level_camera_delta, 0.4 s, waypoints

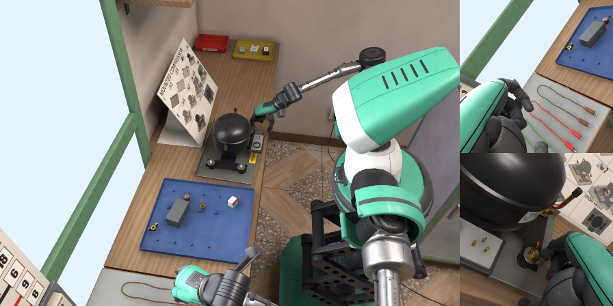R 134 989 1080, 0 100 1, -95 0 32, 32, tips 15 16 125, 14 82 125, 6 44 74, -10 40 66, -21 39 59. L -73 811 318, -1 100 0, 80 1 -60, 27, tips 16 -18 106, 17 -76 107, 6 -43 74, -10 -40 66, -21 -39 59. Base. Camera 1848, 0 73 69, 100 0 0

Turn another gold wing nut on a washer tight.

R504500488499497500483t500499500i506467493m500500500r500500500l501500500 L501500497500500500531t501524517i498473517m500500499r500500500l501500499 B500500500
